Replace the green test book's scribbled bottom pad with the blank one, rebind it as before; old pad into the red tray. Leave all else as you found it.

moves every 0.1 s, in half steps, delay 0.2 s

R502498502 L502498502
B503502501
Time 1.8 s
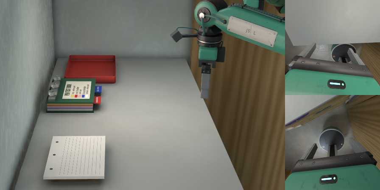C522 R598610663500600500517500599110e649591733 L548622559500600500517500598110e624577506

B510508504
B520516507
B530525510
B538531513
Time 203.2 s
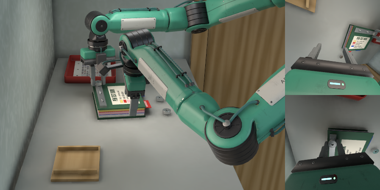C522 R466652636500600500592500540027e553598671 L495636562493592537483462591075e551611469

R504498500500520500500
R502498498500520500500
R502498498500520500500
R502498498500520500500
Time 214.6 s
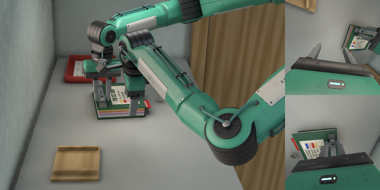C522 R473652602500600500401500485027e544587662 L495636562493592537483462591075e551611469

R506498502500614500500
R506498500500614500500
R504498500498614500500
R504498500498614500500e502514490
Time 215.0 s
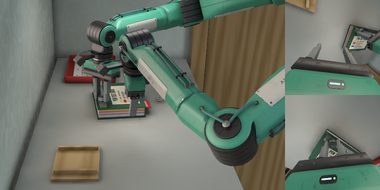C522 R473652602500600501424499565027e545590661 L495636562493592537483462591075e551612469

R504498500500612500500
R504498500500614498500
R504498500498614500500
R504498500498614500500
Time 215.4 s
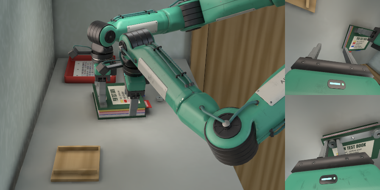C522 R473652602500600500489500599027e546594660 L495636562493592537483462591075e551611469

R504498500500614500500e502516486
R504498498500612500500
R504498498500614500500
R504498498498614500500
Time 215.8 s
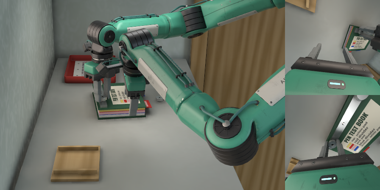C522 R473652602500600500576500566027e548599658 L495636562493592537483462591075e551612469

R504498498498614500500e504518484
R502500498500598500510
R502498498500516500508
R502498498500428500500
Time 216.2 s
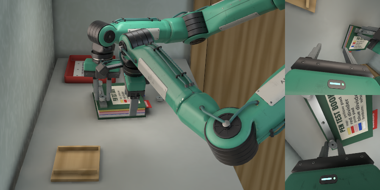C522 R473652602500600500600500495027e550603655 L495636562493592537483462591075e551611469

R502498500500388500500
R502498502500382500500e490472512
R502496502500382500500
R502496500500382500500
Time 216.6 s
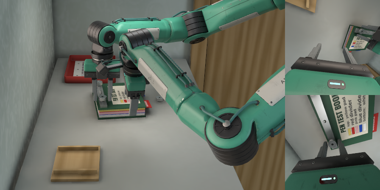C522 R473652602500600500600500503035e549602656 L495636562493592537483462591075e551611469

R502498498498380500500
R502498500500380500500e490476506
R502498502500382500500
R502496500500382500500
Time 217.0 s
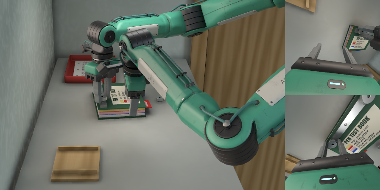C522 R473652602500600500560500580035e547597658 L495636562493592537483462591075e551611469

R502498498500382500500
R502496498500382500500e490478500
R502498500500382500500
R502496502500380502500
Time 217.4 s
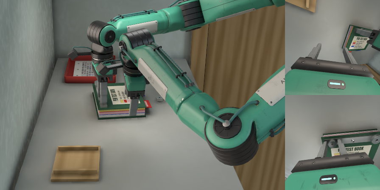C522 R473652602500600500475500597035e546593660 L495636562493592537483462591075e551612469

R502498500500380500500
R502496500500382500500e492480498
R502498498500382502500
R502498500500380502500
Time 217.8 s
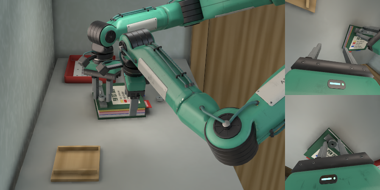C522 R473652602500600500404500529035e545589661 L495636562493592537483462591075e551612469

R502498500502380500500
R502498500502382500500e494486496
R502498498500382500500
R502496500500382500500
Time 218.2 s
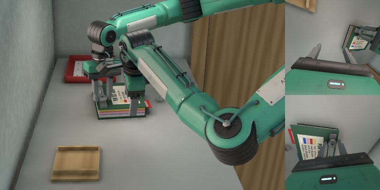C522 R473652602500600500417500444035e544586662 L495636562493592537483462591075e551611469

R502496500500382500500e496486498
R504498500500390500500
R502498500500430500500
hold
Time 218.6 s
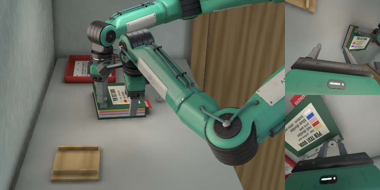C522 R473652602500600500492500400035e543582663 L495636562493592537483462591075e551611469

hold
hold
R502498500500550500489
R502498500500600500500e500508494
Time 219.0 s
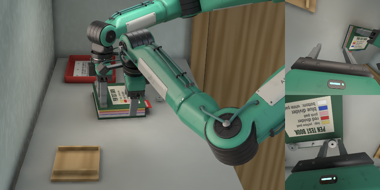C522 R473652602500600500523500403035e543582663 L495636562493592537483462591075e551611469

R504498498500618500500
R504498498500618500500
R504498498500618500495
R504500498500620500500e502512492
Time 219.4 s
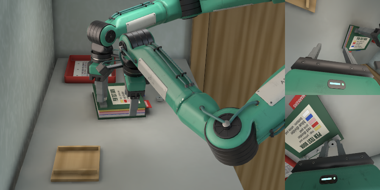C522 R473652602500600500465500406027e543583663 L495636562493592537483462591075e551612469

R502500498500618500500
R502500498500618500500
R502500498500620502500
R502500498500620500500e504514492
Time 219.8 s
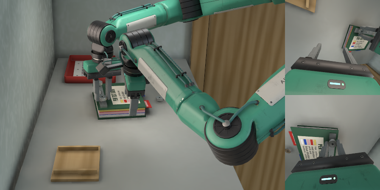C522 R473652602500600501405500469027e544586662 L495636562492592537483462591075e551612469

R502500498498618500500
R502500498498618500500
R502500498500620500500
R500500498500618500500e502516488
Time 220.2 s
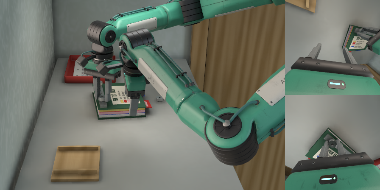C522 R473652602500600500417500555027e545589661 L495636562493592537483462591075e551611470

R500500498500618500500
R500500500500620502500
R500500500500620502500
R500500500500618500500e504518486
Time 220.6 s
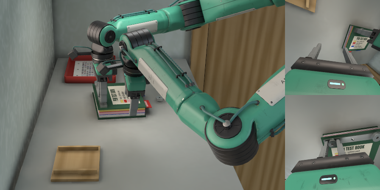C522 R473652602501600500480500598027e546593660 L495636562493592537483462591075e551612470

R502500500498620500500
R502500500500620502500
R502500502500618500500e504518486
R502500502500618500500
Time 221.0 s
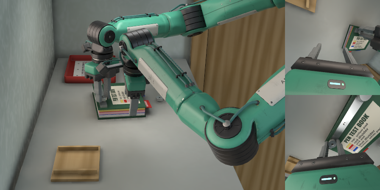C522 R473652602501600500573500569027e548598658 L495636562493592537483462591075e551612469

R502500502500620500500
R502500502500604500510
R504500502500520500508
R504500500500430500500e492482508
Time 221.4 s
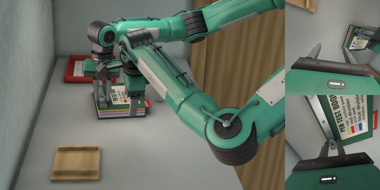C522 R473652602500600500599500486027e549603655 L495636562493592537483462591075e551612469

R502496500500388502500
R502496500500382500500
R502496498500382500500
R500498500500382500500e488472506
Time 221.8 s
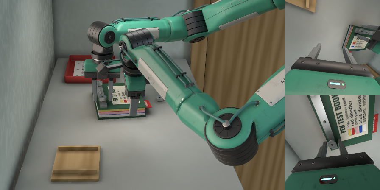C522 R473652602500600500599500515037e549601657 L495636562493592537483462591075e551612470

R502498500500382500500
R502498500500380500500
R502498500500382500500
R502496500500382500500e492478502
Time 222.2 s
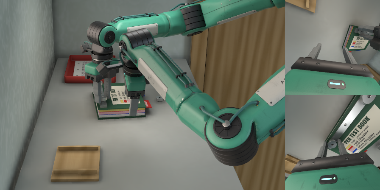C522 R473652602500600500550500586035e547596659 L495636562493592537483462591075e551612469

R502496500500382500500
R502498500500382500500
R502498500500382500500
R502496500500382500500e492480500
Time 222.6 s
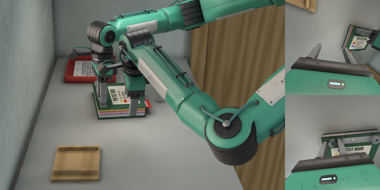C522 R473652602500600500464500593035e546592660 L495636562493592537483462591075e551611469

R502498500500380502500
R502498500500382502500
R502498500500382500500
R502498498502382500500e492482496
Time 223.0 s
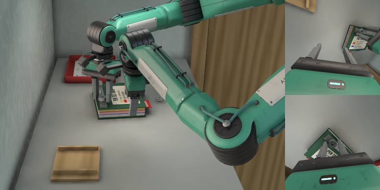C522 R473652602500600500405500530035e545588662 L495636562493592537483462591075e551611469

R502498498500380500500
R502496500500380500500
R504498500500382500500
R502496500500382502500e494484498
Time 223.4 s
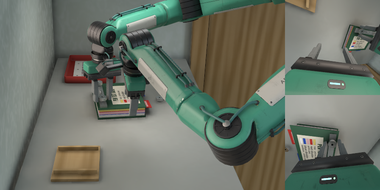C522 R473652602500600500411500454035e544585662 L495636562493592537483462591075e551612469

R502496500500380502500
R502498500500390500500
R502500500500432500500
R502498498500476500500
